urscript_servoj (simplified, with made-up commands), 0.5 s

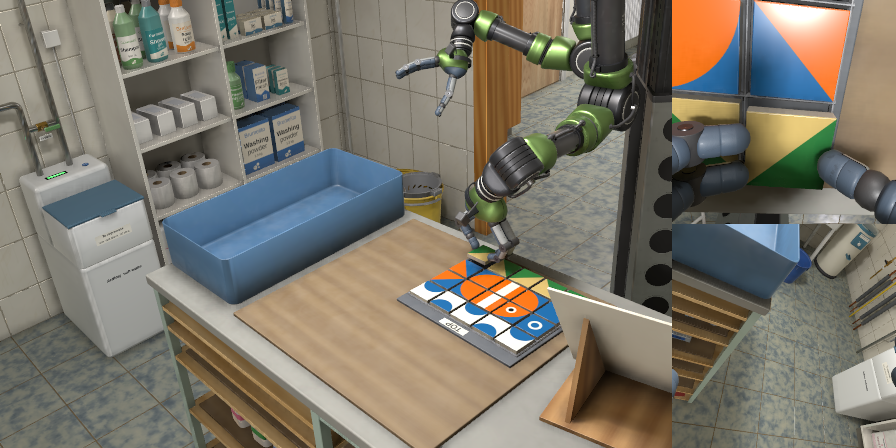R joints 17 -17 128 44 -111 0, 445 -162 196, 73 46 -50, 68 -45 58, 126, tips 0 -75 146, 12 74 147, -12 74 147. L joints 54 -18 114 41 -99 89, 288 383 34, 1 -1 -100, 73 -68 2, 36, tips 0 27 129, 12 -26 131, -12 -26 131. Torso joints 784. Base. Camera 306 1659 815, 19 -86 -48, -98 -16 -10
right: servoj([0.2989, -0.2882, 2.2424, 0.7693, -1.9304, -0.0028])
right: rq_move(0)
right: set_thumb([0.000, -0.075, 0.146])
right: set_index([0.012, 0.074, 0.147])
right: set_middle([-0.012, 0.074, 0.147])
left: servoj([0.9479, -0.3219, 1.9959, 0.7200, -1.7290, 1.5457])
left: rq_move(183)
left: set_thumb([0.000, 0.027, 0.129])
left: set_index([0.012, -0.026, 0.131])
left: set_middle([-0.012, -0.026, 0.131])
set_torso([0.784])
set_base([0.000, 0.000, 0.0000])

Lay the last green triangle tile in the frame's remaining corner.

left: servoj([0.9538, -0.3224, 1.9581, 0.7162, -1.7041, 1.5160])
left: rq_move(213)
left: set_thumb([0.000, 0.019, 0.126])
left: set_index([0.012, -0.020, 0.129])
left: set_middle([-0.012, -0.020, 0.129])
set_base([0.000, 0.000, -0.0003])
